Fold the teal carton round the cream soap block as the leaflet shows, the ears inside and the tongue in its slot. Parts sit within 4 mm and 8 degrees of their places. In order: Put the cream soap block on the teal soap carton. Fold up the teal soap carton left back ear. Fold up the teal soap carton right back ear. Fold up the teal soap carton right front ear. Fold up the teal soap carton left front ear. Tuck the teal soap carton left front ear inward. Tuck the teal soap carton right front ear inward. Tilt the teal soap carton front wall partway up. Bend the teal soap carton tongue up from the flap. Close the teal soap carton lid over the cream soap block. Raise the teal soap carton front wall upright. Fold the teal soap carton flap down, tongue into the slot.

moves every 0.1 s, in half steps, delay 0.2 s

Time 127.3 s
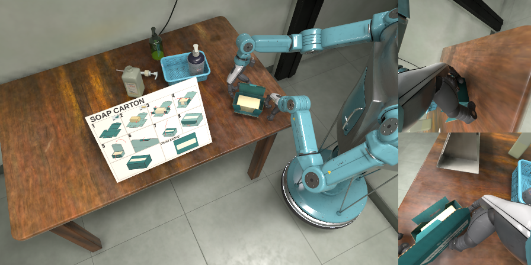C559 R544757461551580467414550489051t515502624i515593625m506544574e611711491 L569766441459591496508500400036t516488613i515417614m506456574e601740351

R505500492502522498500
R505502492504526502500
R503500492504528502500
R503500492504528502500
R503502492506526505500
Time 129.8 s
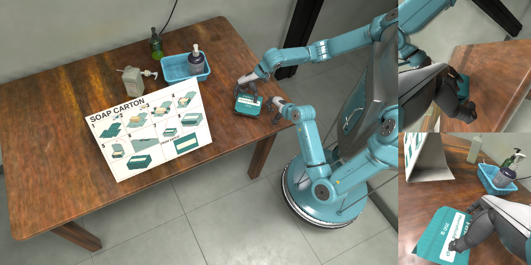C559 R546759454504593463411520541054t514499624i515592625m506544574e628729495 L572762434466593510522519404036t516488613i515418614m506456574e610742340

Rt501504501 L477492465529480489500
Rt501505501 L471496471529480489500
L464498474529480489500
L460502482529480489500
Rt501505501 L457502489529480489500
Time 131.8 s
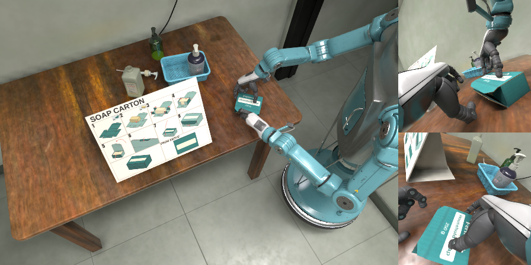C559 R546759454504593463411520541051t516502624i515592625m506544574e628729495 L545760428471571564573560467036t516488613i515418614m506456574e626747337

Le465482472
Le464482474
Rt499505500 Le463480474
Le462476476
Le460474478
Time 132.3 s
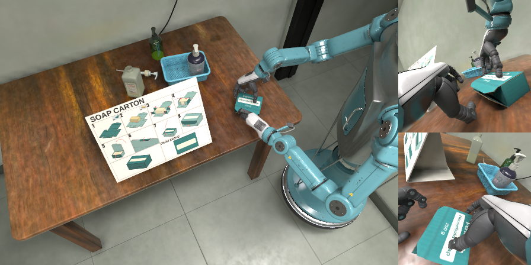C559 R546759454504593463411520541051t516502625i515592625m506544574e628729495 L545760428471571564573560467036t516488613i515418614m506456574e618742329

Rt498505500 Le458472480
Le456470481
R498504500 L500502504502496500500e469480491
R500498500 L505506511504490500500e505508513
R500496502 L508510517506484501500e535532532
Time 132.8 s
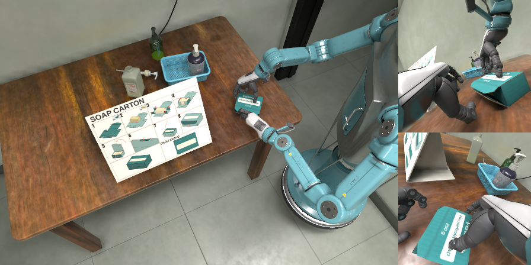C559 R546759454504593463411520541051t515502624i515592625m506544574e628729495 L545760428470571564573560467036t516488613i515418614m506456574e607735323

R500496502 L510512519508480501500e550540541
Rt499501500 L508508521508478501500
Rt500500501 L509502527504476498500
R498502500t500499500 L509496529502476496500
R500508500t500498500 L506496523500482496500
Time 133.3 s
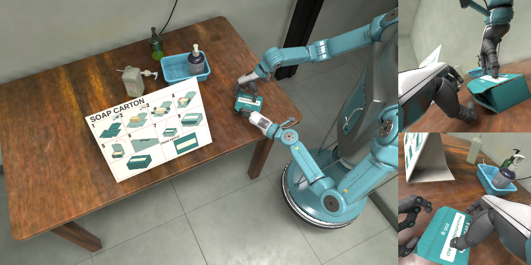C559 R546758454504593463411520541048t514505624i515592625m506544574e628729495 L547762433459567562577562483036t516488613i515418614m506456574e614742331

R500512500t500498500 L503500514498486496500
R500514500t500498500 L503504512498490496500
R502516498t500498500 L503504512498492498500
Rt500498500 L503504512498492498500
L503504510500492498500t501501500
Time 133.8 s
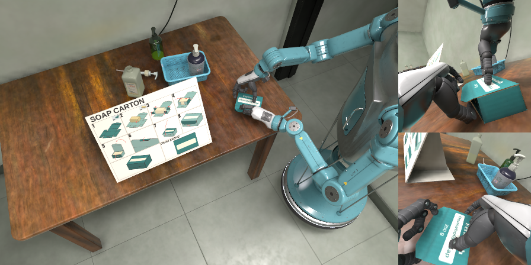C559 R545759454504593463411520541051t515502625i515592625m506544574e628729495 L548762438453569556581559495036t514488613i515418614m506456574e619746342

hold
L502500504
Lt503502500
hold
Rt498500499 L500504504498500496500t504503501
L498512502495500487500t505503501
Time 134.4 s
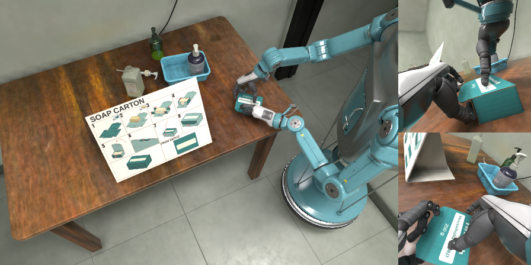C559 R545759454505593463411521540053t516500625i515592625m506544574e628729495 L548762439452569553581558498035t513487612i515418614m506456574e621747346

Rt497501500 L498518502494500479500
L498518504492500477500
Rt497502500 L499514506492500477500t504503501e469494505
Rt497502500 L500512504492502477500
Rt497502500 L499514506492504477500i500501500
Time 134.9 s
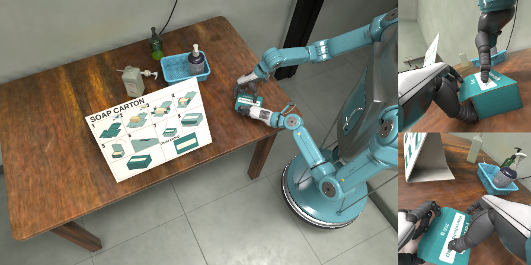C559 R545759454505593463411521540053t516500624i515592625m506544574e628729495 L547765439462578549589546496036t515488612i515417614m506456574e618746346

L499510508494508479500
L499508508496512481500
Rt498504501 L499508508496514483500
L501506508495516485500i500501500
Rt499505501 L501504510497522490500t503503501
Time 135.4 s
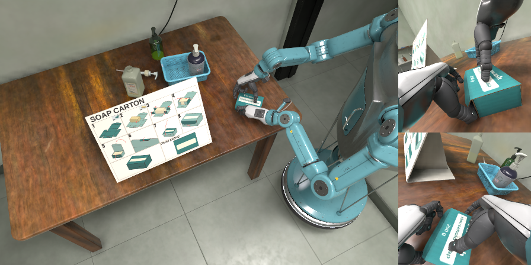C559 R546759454505593463411521540054t514499624i515592625m506544574e628729495 L547768439480586547595529487036t516488612i515417613m506456574e609744346

Rt499506501 L501502510500522496500
L503502506t502503500
Lt502503500
Rt500507500
hold
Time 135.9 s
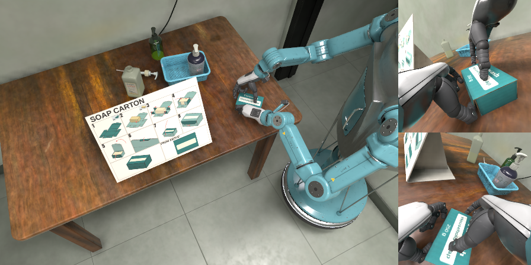C559 R546759454505593463411521540054t514499624i515592625m506544574e628729495 L548768440491588547594524474037t516489613i515418613m506456574e602740343

hold
Rt500507501
R500512500t500508501 L502500502t502501500
R500516500t501508501 L504500498500502500500
R502518500t501509501 L515500492500504500500
R502518500 L536502486t501500500i501501500
Rt500510501 L542502484t500499500
Rt500511501 L527500495t498499500
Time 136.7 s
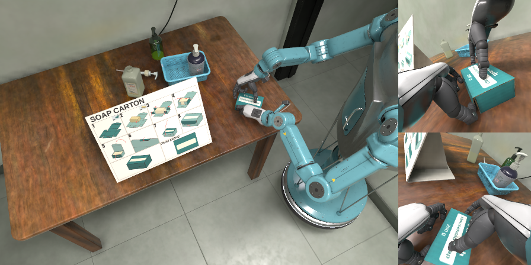C559 R546759454505593463411521540054t515499624i515592625m506544574e628729495 L549768439491588547593524473038t517490612i515418613m506456574e603740342

L508500503t498499500
Rt500511501 L501502508
Rt499512501 L501502508
L501500506
Rt499513501 L501500508
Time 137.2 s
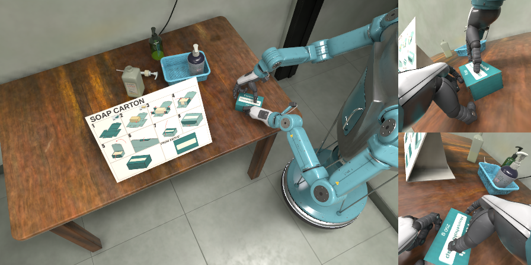C559 R546759454506592462411522540054t515499624i515592625m506544574e628729495 L555769438491588548593524473037t515489612i515418613m506456574e607742340

Rt500513501 L501502506i501500500
Rt500514501
hold
Rt500514501
hold
Rt500515501 Li501500501
L497494492498504502500e487490487
L486476456491508509500e477474453
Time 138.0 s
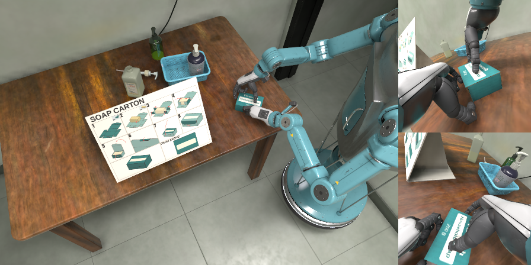C559 R546759454506592462411522540053t515500624i515592625m506544574e628729495 L556769439491588548593524473036t515489612i515418613m506456574e607742341

R500504500506500505500t500515501 L477456427486510517500i501500500e471462427
R503470506511492509500t500516501 L480440420486512521500i500500499
R508442521515484514500 L486430424484514520500i499500500
R524436539515480514500t500498500 L489424429484514520500i499500500
R537450550513480511500t500489499 L494436439486510517500
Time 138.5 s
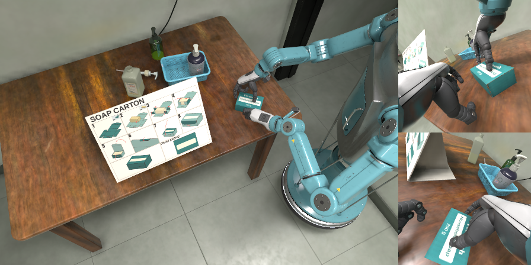C559 R546757454505594465410519538043t515510625i515592625m506544574e628729496 L552760426485590541588531465037t515489612i516418613m506456574e602735328

R542462557513478509500t499488499 L497466468
R546468559513478507500 L499492492498502502500
R546470559513480507500t500496500
R539472548511484507500t500498500e541482555
R521486526506490505500
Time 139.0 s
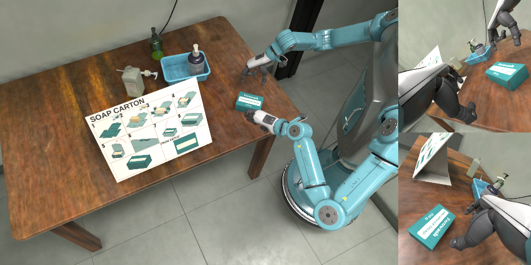C559 R555744468500598478402505521050t515503624i515592625m506544574e635726511 L551747414477591534581537455037t515489612i515418613m506456574e599725316

hold
hold
hold
R500500500 L500500500
hold
